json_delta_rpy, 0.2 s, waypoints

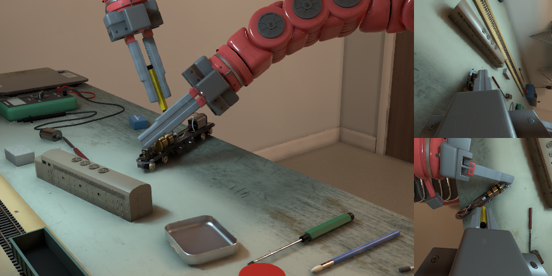R 593 -256 944, -15 30 -94, 95 -22 -22, 10. L 655 -185 900, 79 -23 -57, 43 -45 78, 0. Camera 991 447 1140, -54 -78 -32, -82 58 -3

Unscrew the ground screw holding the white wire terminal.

{"right": {"position": {"x": -0.5, "y": 1.0, "z": 3.1}, "rotation": {"roll": -0.2, "pitch": -0.1, "yaw": 0.0}, "grip": 0.01}, "left": {"position": {"x": -0.8, "y": 0.1, "z": -3.0}, "rotation": {"roll": 0.2, "pitch": 0.4, "yaw": -0.1}}}
